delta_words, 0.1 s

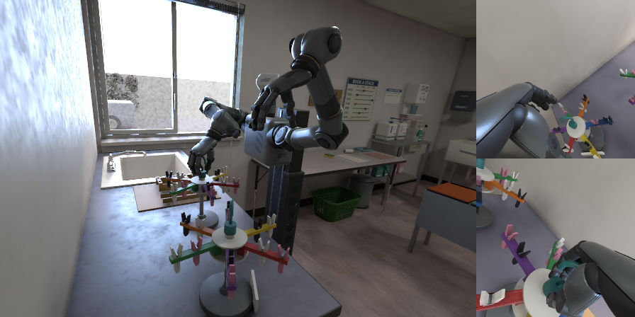R -118 315 860, -1 100 0, -70 -1 -71, 19, tips 13 30 123, 25 66 124, 6 66 124, -14 62 121. L 95 76 587, 0 100 0, 90 0 44, 96, tips 17 13 122, 29 -106 123, 6 -107 125, -18 -107 121. Base. Camera 535, 2 28 96, 100 -6 0

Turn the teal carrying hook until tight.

R left 1 down 3 near 1 cw 12 close 15t511532487i498480493m500490496r500500500 L left 1 near 1 B500500500
